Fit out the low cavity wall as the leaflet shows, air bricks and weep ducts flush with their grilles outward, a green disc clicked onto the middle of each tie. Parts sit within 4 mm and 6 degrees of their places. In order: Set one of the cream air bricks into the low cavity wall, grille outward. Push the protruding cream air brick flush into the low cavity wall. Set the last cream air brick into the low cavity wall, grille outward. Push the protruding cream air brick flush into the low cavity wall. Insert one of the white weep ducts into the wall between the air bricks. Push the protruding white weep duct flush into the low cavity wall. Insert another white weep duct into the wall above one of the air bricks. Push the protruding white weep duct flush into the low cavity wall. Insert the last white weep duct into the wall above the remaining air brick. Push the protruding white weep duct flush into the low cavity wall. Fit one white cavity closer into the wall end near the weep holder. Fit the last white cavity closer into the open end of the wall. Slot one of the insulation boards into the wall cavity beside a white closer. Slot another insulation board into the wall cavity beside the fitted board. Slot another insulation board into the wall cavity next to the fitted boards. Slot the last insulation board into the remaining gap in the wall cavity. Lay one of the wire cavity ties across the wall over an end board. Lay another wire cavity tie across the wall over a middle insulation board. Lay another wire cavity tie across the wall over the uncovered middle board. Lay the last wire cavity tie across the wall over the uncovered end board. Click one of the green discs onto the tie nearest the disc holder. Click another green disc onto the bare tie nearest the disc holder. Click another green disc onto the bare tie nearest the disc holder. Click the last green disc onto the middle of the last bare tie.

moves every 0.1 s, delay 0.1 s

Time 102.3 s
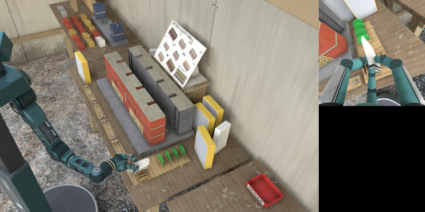C542 R473831495568564536474567430011t500486653i513507653m488507653e373803497

hold
R494490511501499499500
R488481523501498499500
R482480537501497499500
R479483546501496500500
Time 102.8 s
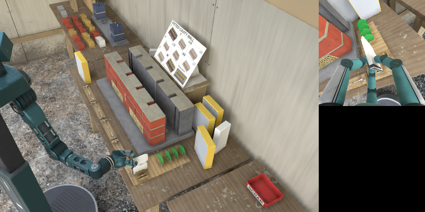C542 R469826504568563538476568430011t500486653i513507653m488507653e368806501

R477489551501497500500
R478493552500498499500
R478498553499499499500
R479499553498501499500
R479501553498502498500
